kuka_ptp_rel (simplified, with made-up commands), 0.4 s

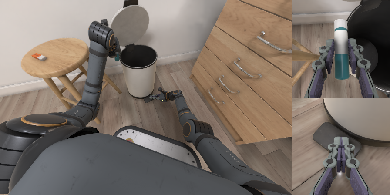R joints 38 -15 26 49 -62 78, 553 119 34, 5 81 -58, 100 -6 1, 0. L joints 27 26 125 8 -111 -146, 544 349 403, 62 31 -72, 51 -86 7, 24. Torso joints 14. Camera 115 23 734, 51 17 -84, 32 -95 0

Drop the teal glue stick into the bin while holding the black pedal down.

R: PTP_REL {A1 -0.02, A2 -0.01, A3 0.05, A4 -0.02, A5 -0.01, A6 0.02}
R: GRIP(0.4)
L: PTP_REL {A1 4.09, A2 -18.49, A3 -11.01, A4 -13.22, A5 7.17, A6 -13.18}
L: GRIP(18.4)
